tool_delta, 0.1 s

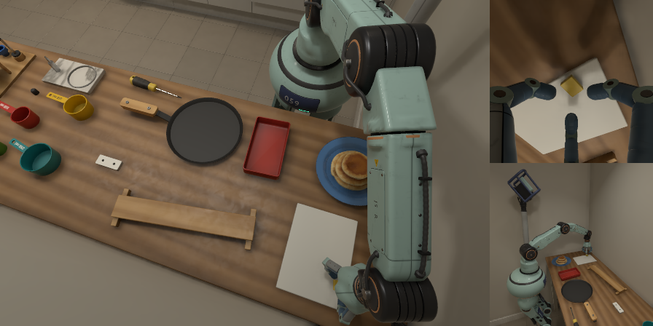R 209 678 -26, 1 100 0, -98 1 -20, 44, tips 0 -30 133, 26 15 133, -26 15 133. Base. Camera 723, -3 92 40, 100 4 0

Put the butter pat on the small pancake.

R500501525501500500501t500500501i500500500m499500500 B500500500
